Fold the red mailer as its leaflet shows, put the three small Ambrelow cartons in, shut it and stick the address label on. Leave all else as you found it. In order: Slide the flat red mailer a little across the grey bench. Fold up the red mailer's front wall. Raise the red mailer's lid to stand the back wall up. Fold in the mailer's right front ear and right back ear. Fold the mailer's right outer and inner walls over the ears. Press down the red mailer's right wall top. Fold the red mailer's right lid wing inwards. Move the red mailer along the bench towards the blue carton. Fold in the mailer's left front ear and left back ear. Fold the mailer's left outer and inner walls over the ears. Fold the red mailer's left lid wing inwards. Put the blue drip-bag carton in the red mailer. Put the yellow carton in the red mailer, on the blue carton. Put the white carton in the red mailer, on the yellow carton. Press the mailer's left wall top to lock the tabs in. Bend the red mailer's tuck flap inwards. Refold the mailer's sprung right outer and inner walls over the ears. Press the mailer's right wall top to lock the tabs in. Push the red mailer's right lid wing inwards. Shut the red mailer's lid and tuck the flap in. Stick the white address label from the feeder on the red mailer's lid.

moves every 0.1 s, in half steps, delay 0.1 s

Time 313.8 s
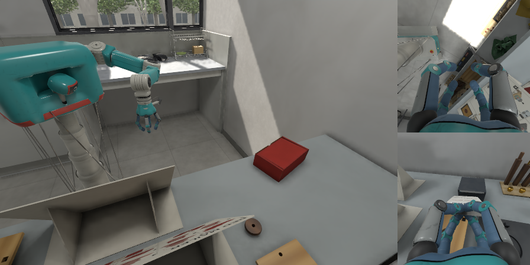C535 R331620295552534422428567482000t500493617i507500618m500507618r493500618e261545330 L439614427502600490598500519040t500527623i526500623m500474623r474500623e433569504

R468486595500492500500m499484488
R478494594500484500500m499484488
R495508593498474501500m499484488
R509518593498468501500t500506496i487500491m499487491r513500491
R518524593500464500500t500504498i490500493m499489493r511500493
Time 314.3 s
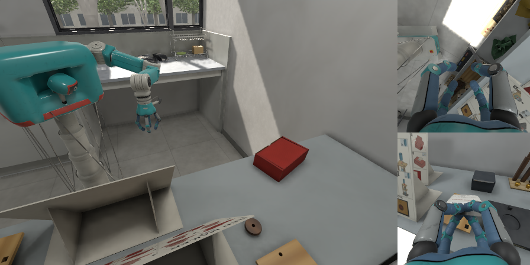C535 R327619321563534430431566470000t500493617i507500618m500507618r494500618e255545332 L439614427502600490598500519040t500527623i527500623m500474623r474500623e433569504

R520528592500462500500t500502499i492500495m499492495r509500495
R520528594500460500500m499492494e520534492
R520526594500460500500t500503498m499492495r509500494e527534492
R523524591500462500500m499491495
R534518584500472500500m499491495
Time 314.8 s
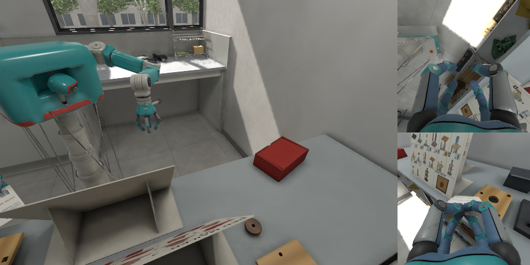C535 R333627346583534457446566448001t500493618i507500618m500507618r493500618e259554331 L439614427502600490598500519040t500527623i527500623m500474623r474500623e433569504

R552504574500484500500m499491495
R568492565m498491494
R579484560502502499500m498491494
R581482559502506499500m498491495e602556507
R581482559500506500500m498491495
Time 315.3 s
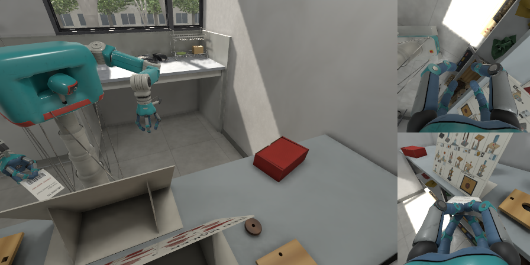C535 R350627365587534465451567444001t500493618i507500618m500507618r493500618e274567329 L439614427502600490598500519040t500527623i527500623m500474623r474500623e433569504

R583480559500506500500i493500496m498491495
R583480559500506500500m498491494
R583480561500506500500m498491494
R581482559502506501500m498491494
R581482559502506501500m498491494
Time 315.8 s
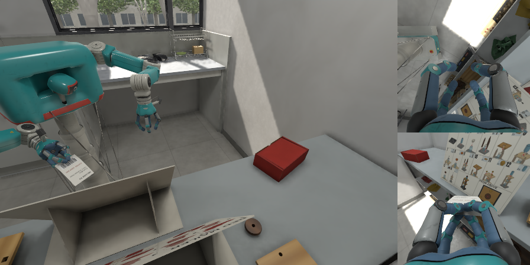C535 R370623379586534461449567446001t500493618i507500619m500507618r493500618e302580336 L439614427502600490598500519040t500527623i527500623m500474623r474500623e433569504

R581482559500506500500m498491494
R581480559500506500500m498491494
R581480559500506500500m498491495
R581480559500504500500m498491495
R581482559500504500500m497491495
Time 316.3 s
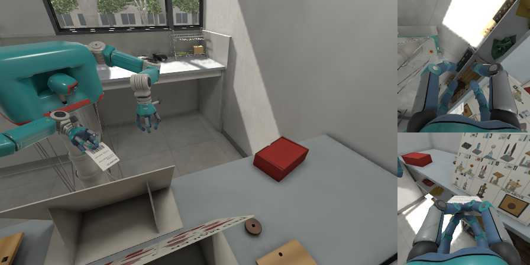C535 R394618396583534456445566449001t500493618i507500619m500507618r493500618e325586351 L439614427502600490598500519040t500527623i527500623m500474623r474500623e433569504

R575482555502504499500t499505497i491500495m497490493r511500493
R565484549502504499500t499505497m497490493
R543488533t499504497i493500496m497491494r509500494
R519494515m497491494
R503496503500500500500m497491494
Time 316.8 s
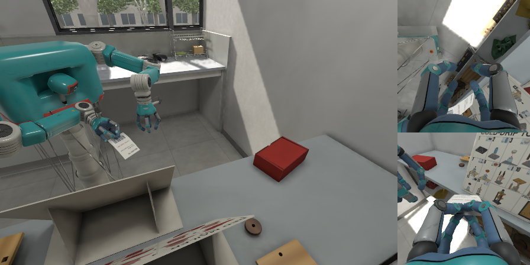C535 R411615407582534453444567451001t500493617i507500619m500507618r493500618e339587366 L439614427502600490598500519040t500527623i527500623m500474623r474500623e433569504

Rt499504498m497491494
Rt499504498m497491494
Rt499504498m497491494 B500500502
Rt499504497m497491494 B502500508
Rt499504497m497491494 B504500518
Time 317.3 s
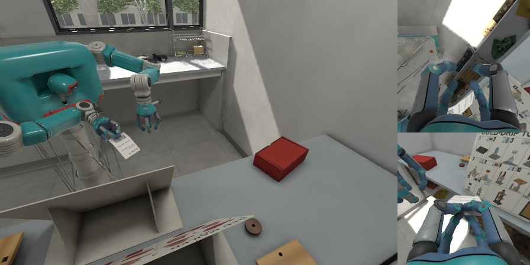C535 R411615407582534453444567451001t500493618i507500619m500507618r493500618e340586367 L439614427502600490598500519040t500527623i527500623m500474623r474500623e433569504

Rt499504497m497491494 B506500528
Rt499504498m497491494 L499498504 B507501536
R499496502t499504498m497491494 B509503543
Rt499504498m497491494 L501498502 B511504549
Rt499504497m496491494 L502498501 B513506555
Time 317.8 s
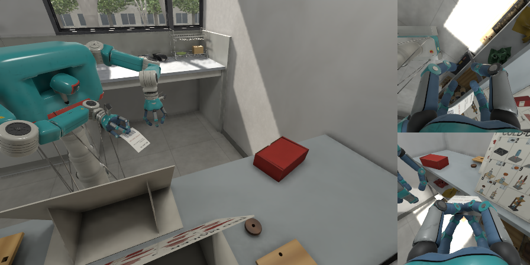C535 R419615416586534463450567445001t500493618i507500619m500507618r493500618e353586368 L445614439503600491596500529040t500527623i527500623m500474623r474500623e431569515

Rt499504497m496491494 L501498502500498500500 B515508559
R501498502t499504497m496491494 B516510558
Rt499504497i494500496m496491494 B517512555
Rm496491494 B517515556
Rm496491494r510500493 B518518558
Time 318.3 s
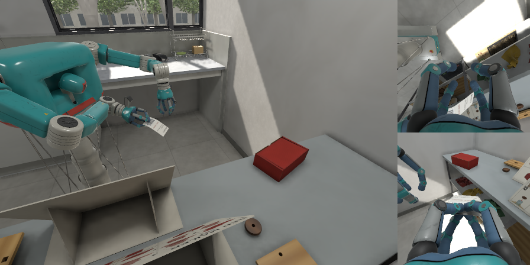C535 R437615441593534487466567434001t500493617i507500619m500507618r493500618e385586376 L455614470506600492584500555040t500527623i527500623m500474623r474500623e421569539

R499498502t499504498m496491494 B518520561
Rt499504498m500492495r509500494 L501498502 B518522561
Rt499504498 B518525560
Rt499504498 B517528558
Rt499504498 B516530555
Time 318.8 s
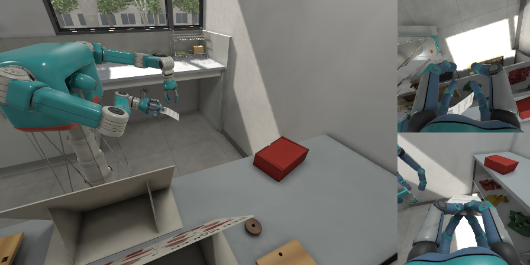C535 R449615475592534518489567426001t500493617i507500619m500507618r493500618e419586395 L458614508508600494562500579040t500527623i527500623m500474623r474500623e405569561

Rt499504498 B515533552
Rt499504497i494499497 B514536547
Rt499504497i494499497r509499494 B512538541
Rt499504497i494499497r510499494 B510540535
B508543528
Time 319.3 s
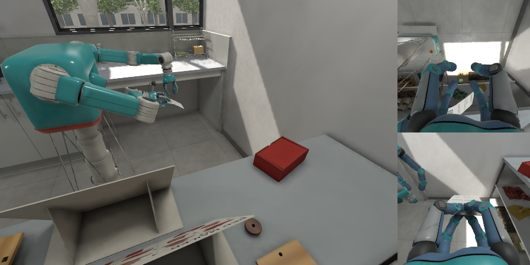C535 R452615501586534539507567426001t500493617i508500619m500507618r493500618e443586419 L453614535509600496542500591040t500527623i527500623m500474623r474500623e387569575

B507545520
Rt499504498r510499494 L499496498 B505546512
Rt499504498i493499497r510499494 B504548503
Rt499504498i493499497r510499494 B503548500
Rt499504497i493499496r510499494
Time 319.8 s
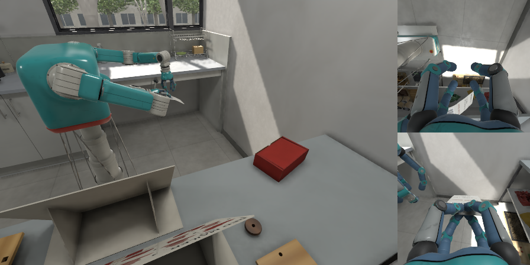C535 R452615515580534549516567427001t500493618i507500619m500507618r493500618e453587432 L448614549509600497530500595040t500527623i527500623m500474623r474500623e377569580

Rt499504497i494499496r510499494 L499498498500502500500 B505548499
R499496496t499504497i494499496r510499494 L499498498 B513547511
Rt499504497i494499496r510499493 B525548494
Rt499504497i494499496r510499493 B535546476
Rt499504498i494499497r510499494 B542545472
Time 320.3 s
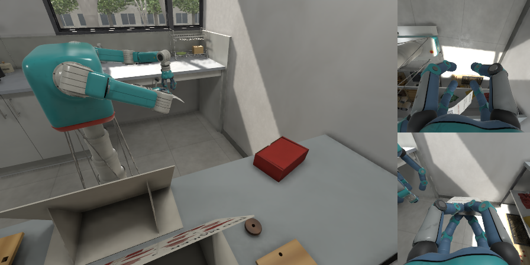C535 R455615520579534551518567428001t500493617i507500619m500507618r493500618e457586437 L450614555510599497528500596040t500527623i527500623m500474623r474500623e378569583

R499498498t499504498i494499497r509499494 L499496498 B549544468
Rt499504498i494499497r509499494 B557543464
Rt499504497i494499496r509499494 L502498499 B563541461
Rt499504497i494499496r510499494 L503498497 B568539459
R499496498t499504497i494499496r510499494 B572537458
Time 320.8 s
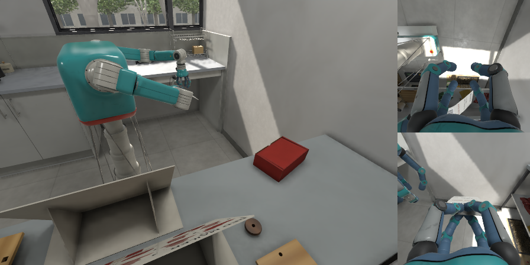C535 R480615531580534549516567427001t500493617i507500619m500507618r493500618e479586447 L476614565509600497530500595040t500527623i527500623m500474623r474500623e402569595

Rt499504498i494499497r510499494 B574535458
Rt499504498i494499497r510499494 B576533458
Rt499504498i494499497r510499494 B576531458
Rt499504497i494499496r510499493 B575529458
Rt499504497i494499496r510499493 B571527459
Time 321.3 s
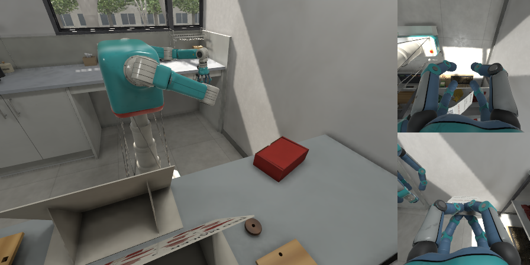C535 R516615543582534546513567427001t500493618i508500619m500507618r493500618e510586460 L514614577509600497535500594040t500527623i527500623m500474623r474500623e440569610

Rt499504497i494498496r510499493 B567525460
Rt499504498i494498497r510499494 B562523461
Rt499504498i494498497r510499494 B556522462
Rt499504498i494498497r510499494 B549521463
Rt499505497i494498497r510499493 L497496497 B540520465
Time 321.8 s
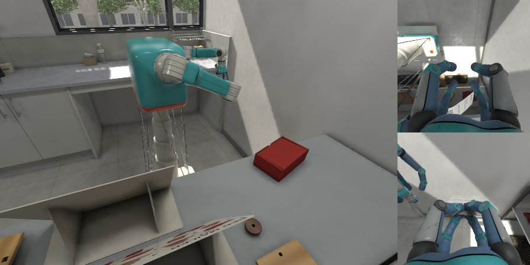C535 R547615552584534542510567426001t500493618i508500619m500507618r493500618e539586469 L546615587509600496539500592040t500527623i527500623m500474623r474500623e476569623

Rt499505497i494498497r510499493 B532519467
R495496497t499505497i494498497r510498493 B523518468
Rt498504497i494498497r510498493 B514518470
Rt498504497i494498497r510498493
Rt498505497i494498497r510498493
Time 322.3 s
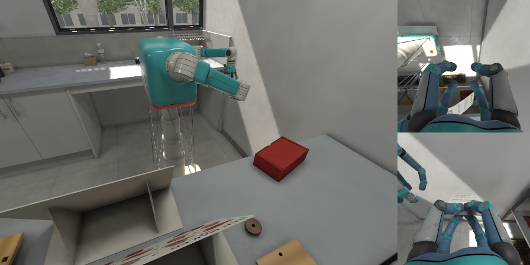C535 R560615553586534538507567426001t500493617i508500619m500507618r493500618e551586472 L561615587509600496543500590040t500527623i527500623m500474623r474500623e493569628

Rt498505497i494498496r510498493 L496496499
Rt498505497i494498496r510498493
Rt498505497i494498497r510498493
Rt498505497i495498497r510498493
Rt498505497i495498497r510498493
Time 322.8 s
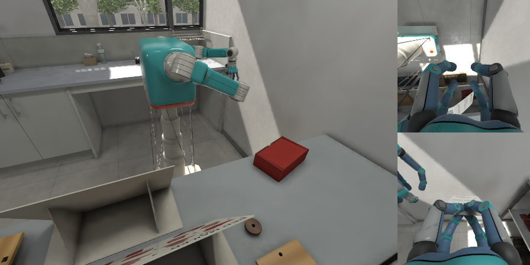C535 R561615551587534537505567426001t500493617i508500619m500507618r493500618e550586469 L562614585509600496545500589040t500527623i527500623m500474623r474500623e497569627

Rt498505497i495498497r510498493
Rt498505497i495498497r510498493
Rt498505497i495498497r510498493
Rt498505497i495498497r510498493 B500500499
Rt498505497i495498497r510498493 B502500494
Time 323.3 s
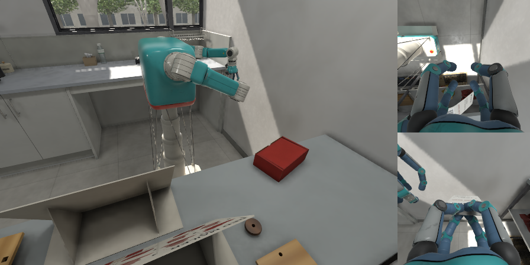C535 R561615551587534537505567426001t500493617i508500619m500507618r493500618e550586469 L562614585509600496545500589040t500527623i527500623m500474623r474500623e497569627

Rt498505497i495498497r510498493 B505500487
Rt498505497i495498497r511498493 B508500476
Rt498505497i495498497r511498493 B510499465
R501498498t498505497i495498497r511498493 L501498498 B513498458
R501498498t498505497i495498497r511498493 B516496453
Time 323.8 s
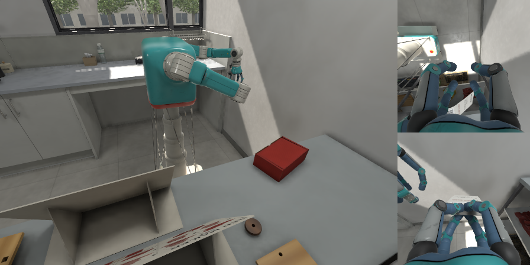C535 R566615546589534532501567425001t500493617i508500619m500507618r493500618e550586465 L569614580509600495550500587040t500527623i527500623m500474623r474500623e507569626

Rt498505497i495498497r511498493 B519495446
Rt498505497i495498498r511498493 B522493442
R499498498t498505497i495498498r511498493 B524491442
Rt498505497i495498498r511498493 L501498498 B526489445
Rt498505497i495498497r511498493 B527486447
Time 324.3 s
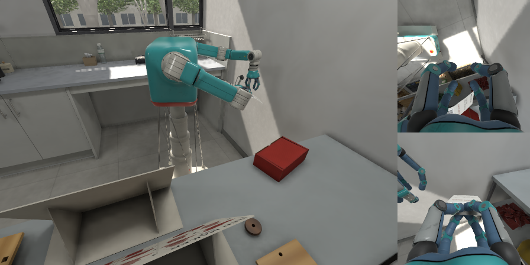C535 R583615519594534507481567428001t500493617i508500619m500507618r493500618e547586448 L595614552507600493571500570040t500527623i527500623m500474623r474500623e543569614

Rt498505497i495498497r511498493 B528484445
Rt498505497i495498497r511498493 L498496499 B530482443
Rt498505497i495498497r511498493 B532480441
Rt498505497i495498497r511498493 B534477439
Rt498505497i495498497r511498493 B534476439
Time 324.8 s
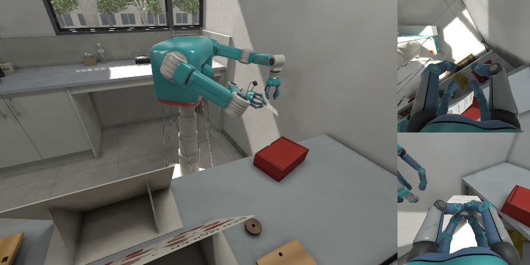C535 R595615487592534480461567436001t500493617i508500619m500507618r493500618e540586429 L616614514505600491588500547040t500527623i527500623m500474623r474500623e583569589

Rt498505497i495498498r511498493 B534473439
R499498498t498505497i495498498r511498493 B532471442
Rt498505497i495498498r511498493 B531469445
Rt498505497i495498497r511498493 B530467449
Rt498505497i495498497r511498493 B528465453
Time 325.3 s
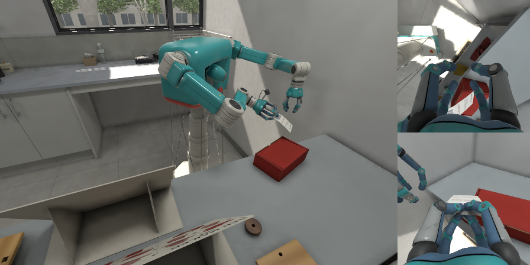C535 R599615454583534456446567449001t500493617i508500619m500507618r493500618e529586411 L627614475502600491598500522040t500527623i527500623m500474623r474500623e618569552

Rt498505497i495498497r511498493 B525463458
Rt498505497i495498497r511498493 B523461463
Rt498505497i495498497r511498493 B520458471
Rt498505496i495498497r511498492 B518457476
Rt498505496i495498497r511498492 B514455484
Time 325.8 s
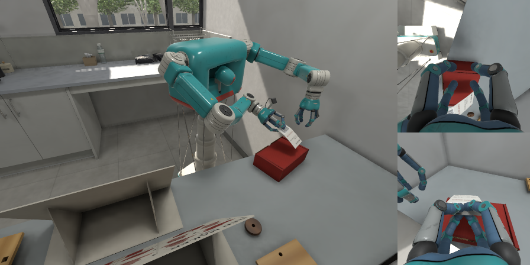C535 R597615424570534437435567464001t500493617i508500619m500507618r493500618e519586400 L628614437500600490600500498040t500527623i527500623m500474623r474500623e637569516

Rt498505496i495498497r511498492 B511454491
Rt498505497i495498498r511498493 L497496505 B507453501
R497496505t498505497i495498497r511498493 B504451508
Rt498505497i495498497r511498493
Rt498505497i495498497r511498493
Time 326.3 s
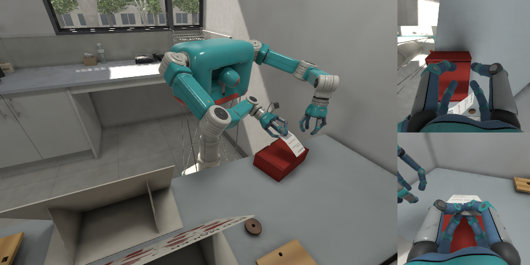C535 R595615413564534432432567469001t500493617i508500619m500507618r493500617e514586395 L627614424499600490599500489040t500527623i527500623m500474623r474500623e644569499

Rt498505497i495498498r511498493
Rt498505497i495498498r511498493
Rt498505497i495498498r511498493
Rt498505497i495498497r511498493
Rt498505497i495498497r511498493
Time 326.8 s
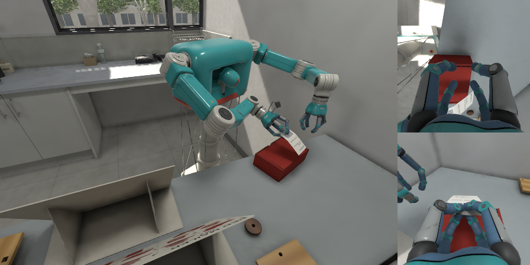C535 R597615415567534434433567467001t500493617i508500619m500507618r493500618e518586395 L629615427499600490600500493040t500527623i527500623m500474623r474500623e643569504

Rt498505497i495498497r511498493
Rt498505497i495498497r511498493
Rt498505497i495498497r511498493
R498498501t498505497i495498497r511498493 B500500500
R494504502t498505497i495498497r511498493
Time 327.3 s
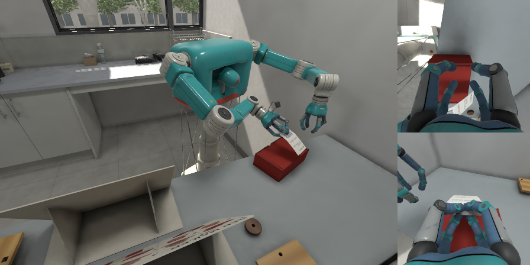C535 R597615415567534434433567467001t500493617i508500619m500507618r493500618e517586395 L629614427499600490600500492040t500527623i527500623m500474623r474500623e644569503

R492514500t498505497i495497497r511498493 L495500497
R483526499500502500500t498505497i495497497r511498493 L477504480500502500500
R476530503t498505496i495497497r511498492 L456508472
R480534504t498505496i495497497r511498492 L448514466
R487534504t498505497i495497498r511498493 L444520460500502500500
